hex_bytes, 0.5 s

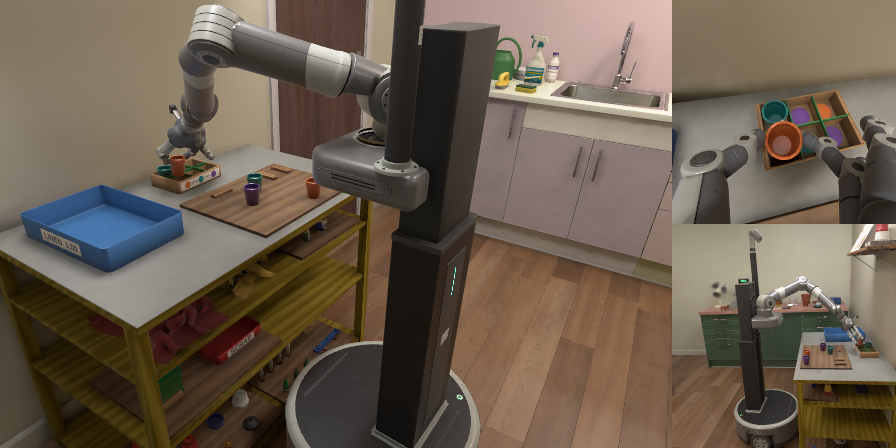R -504 528 1494, -46 74 49, 72 -1 70, 46, tips 0 -36 176, 30 105 171, 0 33 178, -30 109 169. Base. Camera 1433, 1 45 89, 100 -2 0

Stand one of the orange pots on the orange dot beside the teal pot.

6977F8993800800800CBF8007F280080081B7F280080E7F880080E7F3800800800
